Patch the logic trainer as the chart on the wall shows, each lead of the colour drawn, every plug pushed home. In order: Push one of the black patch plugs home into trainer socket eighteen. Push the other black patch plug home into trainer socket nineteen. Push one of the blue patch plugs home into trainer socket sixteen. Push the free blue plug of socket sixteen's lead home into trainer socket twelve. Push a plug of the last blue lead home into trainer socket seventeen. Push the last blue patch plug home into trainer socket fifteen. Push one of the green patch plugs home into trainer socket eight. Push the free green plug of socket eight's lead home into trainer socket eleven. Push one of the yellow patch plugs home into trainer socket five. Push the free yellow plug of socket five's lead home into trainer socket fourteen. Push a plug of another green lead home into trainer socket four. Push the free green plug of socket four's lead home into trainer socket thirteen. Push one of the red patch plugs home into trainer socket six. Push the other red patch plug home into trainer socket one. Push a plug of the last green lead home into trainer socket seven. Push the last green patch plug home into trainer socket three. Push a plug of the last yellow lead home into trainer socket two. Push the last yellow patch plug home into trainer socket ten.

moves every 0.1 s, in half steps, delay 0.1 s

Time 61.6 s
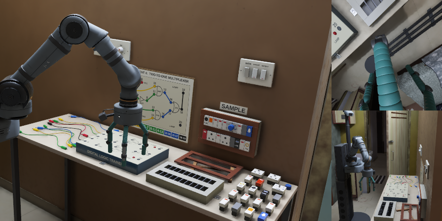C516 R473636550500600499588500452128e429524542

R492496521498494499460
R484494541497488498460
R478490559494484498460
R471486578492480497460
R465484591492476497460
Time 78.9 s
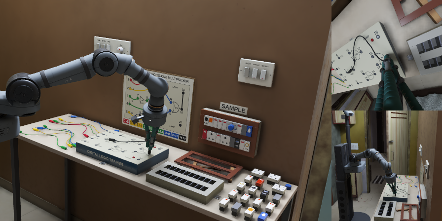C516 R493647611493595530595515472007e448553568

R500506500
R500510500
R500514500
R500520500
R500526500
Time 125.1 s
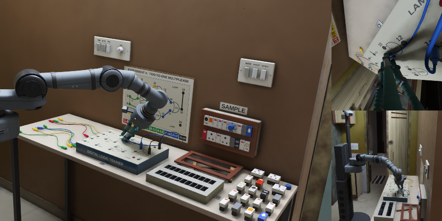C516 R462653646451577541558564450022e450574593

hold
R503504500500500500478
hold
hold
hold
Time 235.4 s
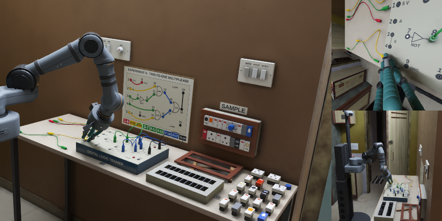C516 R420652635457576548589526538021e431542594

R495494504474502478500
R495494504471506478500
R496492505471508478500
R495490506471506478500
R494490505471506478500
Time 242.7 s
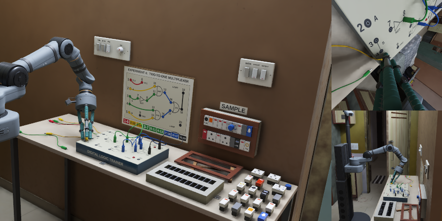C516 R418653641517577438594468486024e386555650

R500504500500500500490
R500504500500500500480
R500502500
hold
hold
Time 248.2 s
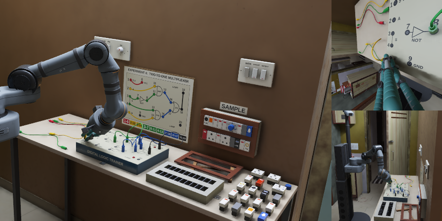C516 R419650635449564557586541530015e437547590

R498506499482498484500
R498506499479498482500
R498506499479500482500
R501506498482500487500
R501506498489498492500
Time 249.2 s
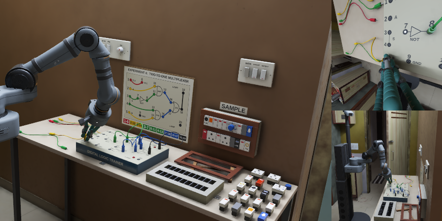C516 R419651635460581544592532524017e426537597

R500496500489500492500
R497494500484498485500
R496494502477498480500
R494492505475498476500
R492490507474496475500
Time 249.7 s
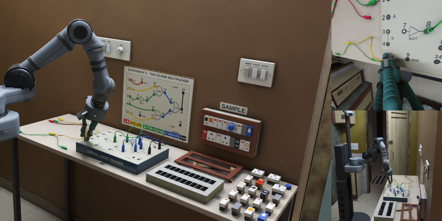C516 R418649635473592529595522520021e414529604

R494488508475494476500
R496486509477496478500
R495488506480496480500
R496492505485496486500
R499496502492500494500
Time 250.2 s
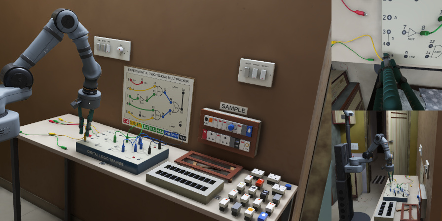C516 R417646637490599510597507522021e400522613

R500500500497500498500
hold
R500500500500500500479
hold
hold
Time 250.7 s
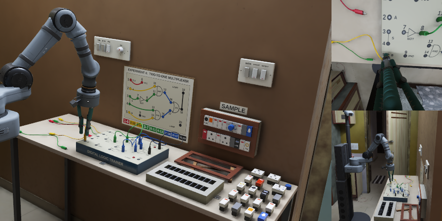C516 R417646637491599508597507522017e399522613

R500502500
hold
hold
hold
hold
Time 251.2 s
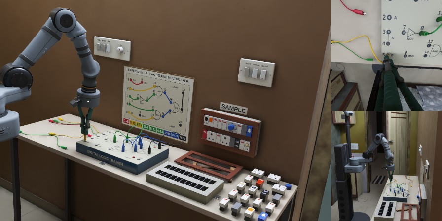C516 R417646637491599509597507522005e399522613

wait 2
R500502500
R500504500
R500506500
R500512500
R500520500
R500528500
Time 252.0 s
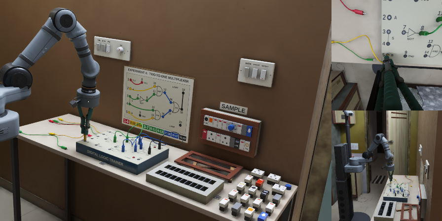C516 R417647637492599509597506522005e399523614

R500532500
R500532500
R498538499
R498538499
hold
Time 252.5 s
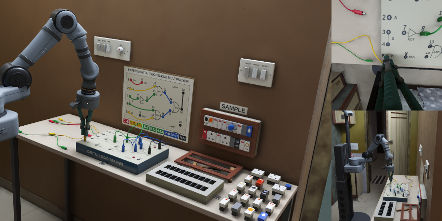C516 R417648637492599510597506522006e400524614

R498534499
hold
hold
R498520499
R498508499496500502516
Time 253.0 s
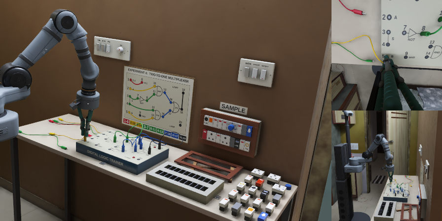C516 R417648637492599510597506522006e400524614

R498504499
R498502499
hold
R500500500
hold
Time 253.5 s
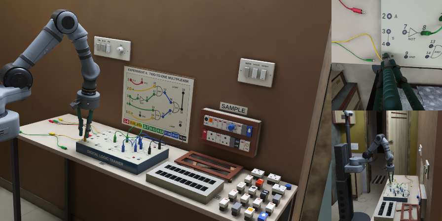C516 R417649637491599508597507522022e400524614

R502498501
R502490497
R505480494501500498503
R506468492500500500503
R505454496
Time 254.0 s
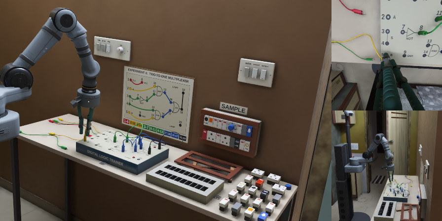C516 R418644636492599509597506522025e398521612

R496436505500502503500
R484428515500506507500
R462448534500514517500
R446480552498522526500
R440510560497524530500
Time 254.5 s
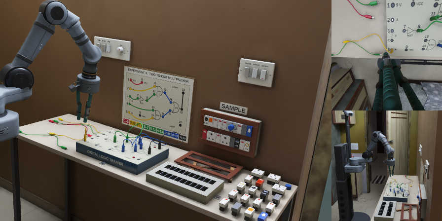C516 R411630642482598509598517512025e392516610

R437528560498524529500
R434534561500524530500
R430536563500524530500
R431538566500526530500
R431540569500526530500
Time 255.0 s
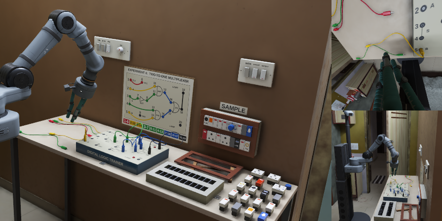C516 R393639659458590514589544489025e398527623

R429542569500526527500
R430546567500524527500
R441550556500520523500
R457552540501516518500
R475540524502512511500
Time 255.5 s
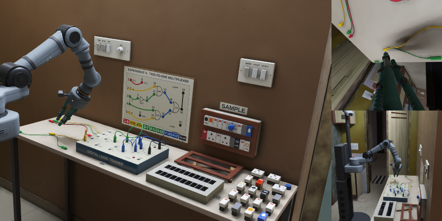C516 R377651675442578522573562472025e400543636

R486526512501508506500
R494514505
hold
hold
hold
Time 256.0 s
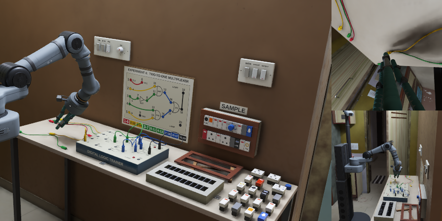C516 R375655677441577524571564470025e400546637

R493504500498500499500
R486510502498500496500
R474516505496500489500
R465522506494500485500
R466524505495500486500
R478524503497500490500
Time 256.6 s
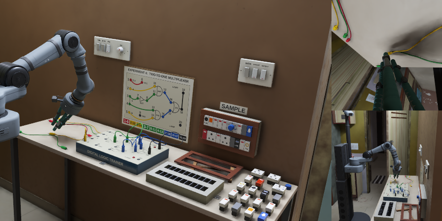C516 R369659678447582521575557468025e392545641

R489522502
R494522501500500497500
R500520500
R500514500
R500508500
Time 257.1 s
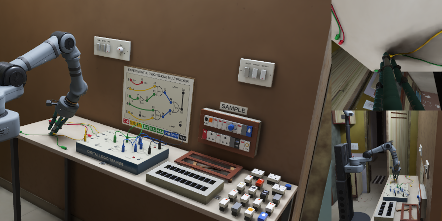C516 R366664678450584521578554467025e390549644

hold
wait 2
R502500501500500500475
R502502501
hold
hold
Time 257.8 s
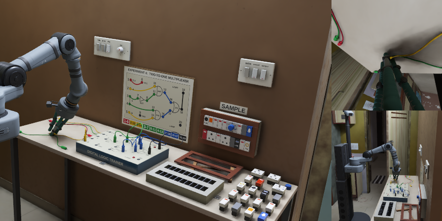C516 R366665679450584521578554468017e390549644

hold
hold
hold
hold
hold
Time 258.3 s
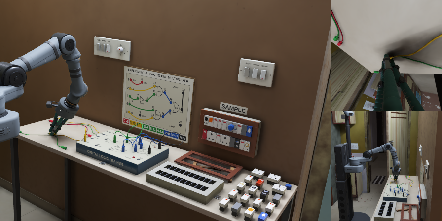C516 R366665679450584521578554468014e390549644

hold
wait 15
R500490500
R500478500
R505464496496500495500
R509452492493502490500
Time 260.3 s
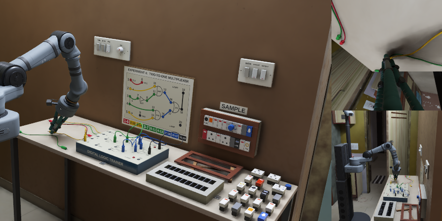C516 R367661678451585520578553467014e389545642

R522446484489502482500
R534446475485502474500
R545450466483502470500
R552456461481502468500
R560462457481504468500
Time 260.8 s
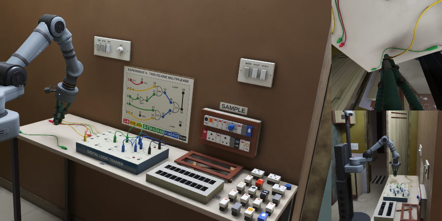C516 R377647671474596510587528460014e379528634

R566470455482504467500
R572476451482504467500
R574478448481504466500
R576482445481504466500
R579484444481504466500
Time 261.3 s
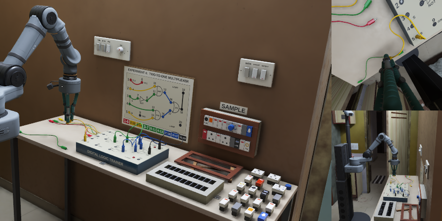C516 R394640659500600497589498454014e375522629

R580484443481504466500
R582484441481504466500
R582484441481504466500
R580482443481504466500
R579482441481504466500
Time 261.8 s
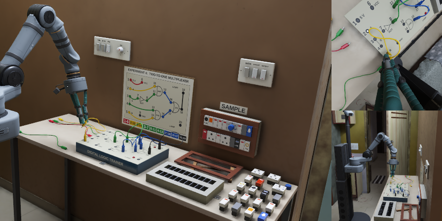C516 R418635642532592479580461455014e374521627

R579482441481504466500
R579482441482504464500e506522512
R578484443482504464500e509526514
R574490445482504467500
R570502450483504470500
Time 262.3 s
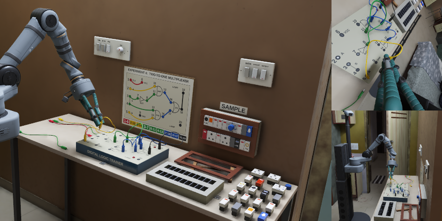C516 R438631626557574464562433460014e378526629

R553526462487502478500
R532548477492500484500
R514558488
R504560495
R498548499500500500500
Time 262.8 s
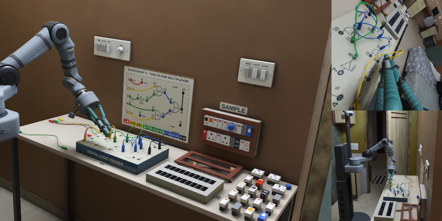C516 R446642621565564458553423465014e386540637

R500530500
R498514499
hold
hold
hold
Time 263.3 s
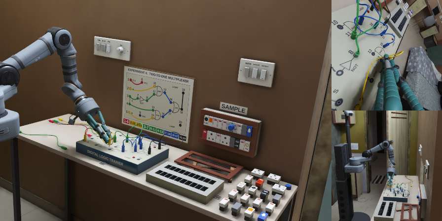C516 R446646621565564458553423464014e387543638

hold
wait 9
R502506501500500497500
R502514501499502494500
R502516501
R500512500
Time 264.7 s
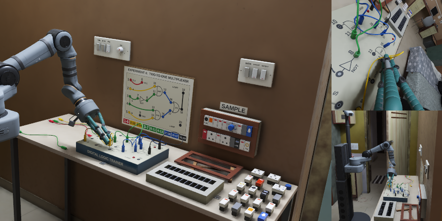C516 R447649621566562457550421464014e387546640

R498512499
R500510500
R500508500500500500500
hold
hold
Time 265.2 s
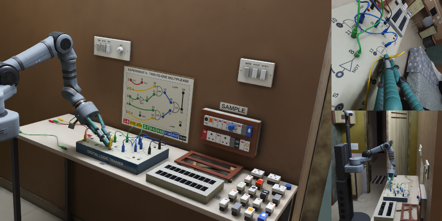C516 R446650621567561457550421464013e388548641

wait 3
R500506500502500504500
R500506500504500508500
R500508500509500514500
R500510500513500522500
R500508500514500525500
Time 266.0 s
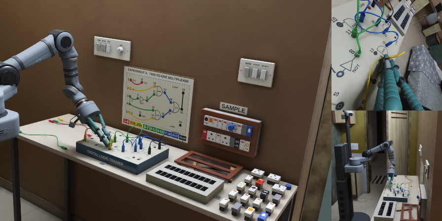C516 R447651621561569461556427460014e390544637

R499508502515500524500
R499510502511500518500
R499510504508498513500
R499512504
R499512502504498505500
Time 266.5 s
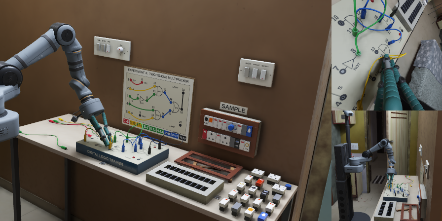C516 R447651620552579467564438455013e393538631

R499506502
R499502502502500504510
R499500502504500508507
R500498503508500513500
R501494498513500520500
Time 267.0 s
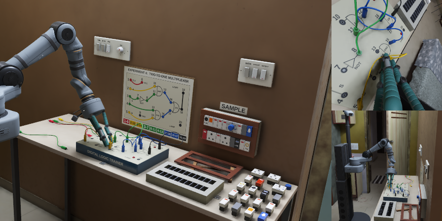C516 R446651621547583469568444453021e395535628

R502494497516500525500
R505492496517498530500
R508488496519498532500
R509486494519498532500
R508486493519496532500
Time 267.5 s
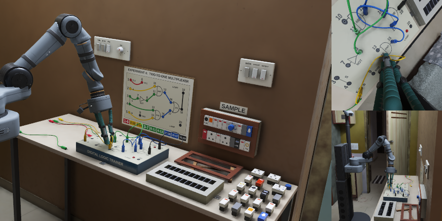C516 R447648619524596483579471447021e406526615

R506490495516496525500
R505494496513498520500
R500496500509498512500
hold
R500500500
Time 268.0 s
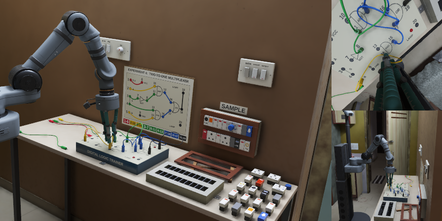C516 R448646619510599493584488447021e413524606

R500500500499500502479
hold
R500502500
hold
hold
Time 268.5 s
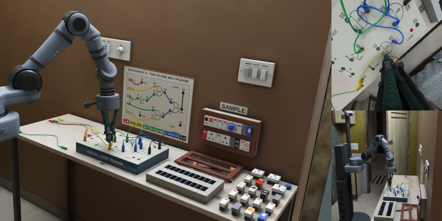C516 R448646619510599493584488447006e413524606

hold
hold
hold
hold
hold
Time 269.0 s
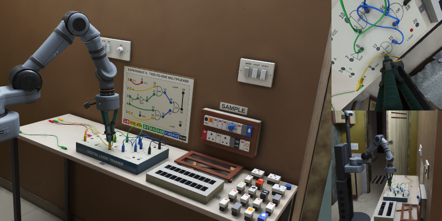C516 R448646619510599493584488447005e413524606

R500502500
hold
R500506500
R500512500
R500520500
R500528500
R500534500
R500534500
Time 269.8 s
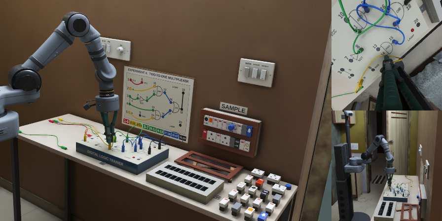C516 R448648619510599493584487447005e414525607

R500540500
hold
R501540498
hold
hold
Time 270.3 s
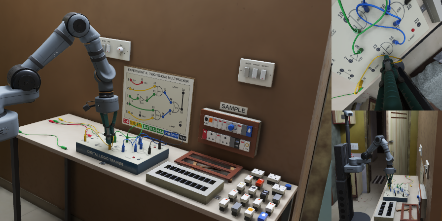C516 R448648619511599493584487447006e415526607

R500522500
R500508500498500503516
R500504500
R500502500
hold
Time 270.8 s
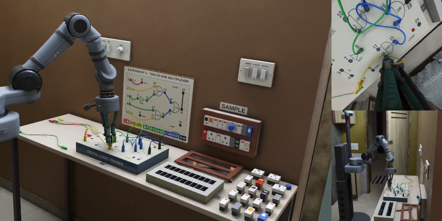C516 R448648619510599492584488447020e414526607

R500500500
hold
hold
R499492502
R495482504
